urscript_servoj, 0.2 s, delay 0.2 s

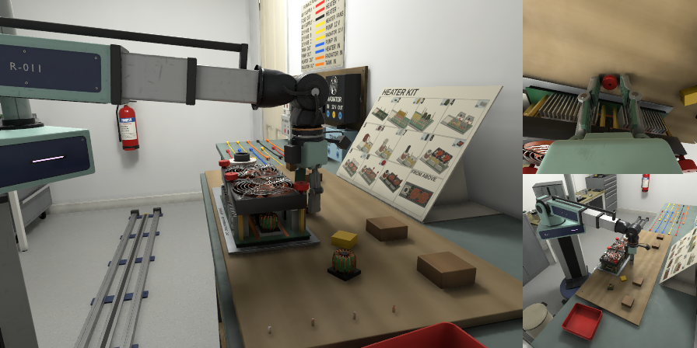R joints -48 84 100 95 0 -83 -17, 486 484 37, 0 0 -100, 91 -42 0, 34. Torso joints 699. Base. Camera 829 -141 276, -58 78 -24, 81 59 -3
servoj([-0.8390, 1.4580, 0.100, 0.095, -0.0019, -1.4564, -0.2993])
rq_move(165)
set_torso([0.699])
set_base([0.000, 0.000, 0.0000])

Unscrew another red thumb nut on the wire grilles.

servoj([-0.8395, 1.4807, 0.098, 0.093, -0.0033, -1.4700, -0.2640])
set_base([0.000, 0.000, -0.0001])
